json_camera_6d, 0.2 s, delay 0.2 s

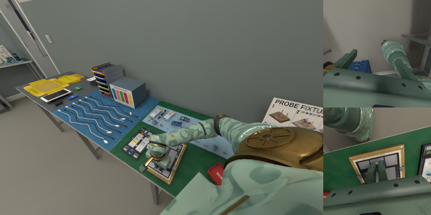R -17 310 560, 0 79 62, -87 -31 39, 9. L -480 361 134, 0 78 62, 79 -39 48, 110. Base. Camera 1528, 0 -78 -62
{"right": {"position": [-0.017, 0.310, 0.560], "rotation": [-0.501, 0.535, -0.680, -0.866, -0.310, 0.393], "gripper": 0.009}, "left": {"position": [-0.480, 0.361, 0.134], "rotation": [-0.619, -0.485, 0.618, 0.786, -0.386, 0.483], "gripper": 0.110}, "base": [0.000, 0.000, 0.000]}

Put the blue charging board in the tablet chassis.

{"right": {"position": [-0.016, 0.316, 0.563], "rotation": [-0.493, 0.556, -0.669, -0.870, -0.293, 0.397], "gripper": 0.007}, "left": {"position": [-0.480, 0.361, 0.134], "rotation": [-0.619, -0.485, 0.618, 0.786, -0.387, 0.483], "gripper": 0.110}, "base": [0.000, 0.000, 0.000]}
